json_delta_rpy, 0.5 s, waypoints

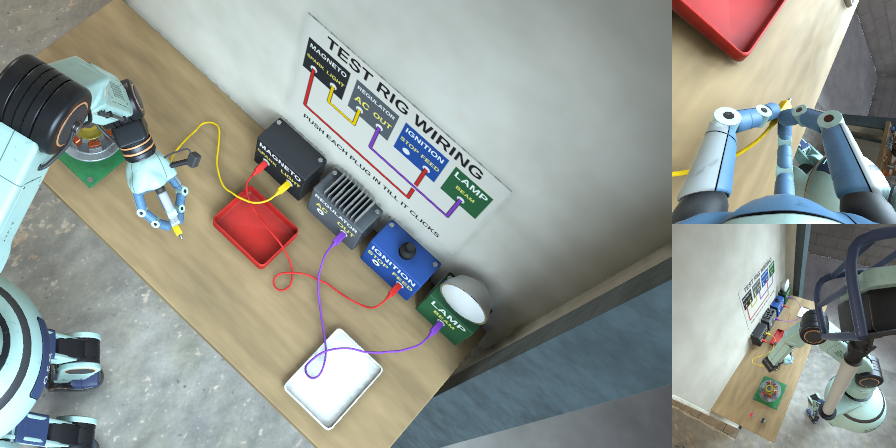R 298 247 56, 38 -61 -69, -60 -73 32, 2, tips 0 -13 144, 1 0 137, -10 7 143. Base. Camera 361 -276 1476, 16 34 -92, 99 -4 16

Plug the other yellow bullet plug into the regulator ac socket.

{"arm": {"position": {"x": 16.9, "y": -6.3, "z": 29.9}, "rotation": {"roll": -1.6, "pitch": -4.9, "yaw": 20.8}, "grip": 0.00, "thumb": {"thumb_x": -1.0, "thumb_y": 16.6, "thumb_z": -9.5}, "index": {"index_x": -0.8, "index_y": 1.4, "index_z": 1.6}, "middle": {"middle_x": 17.0, "middle_y": -20.0, "middle_z": -17.0}}}
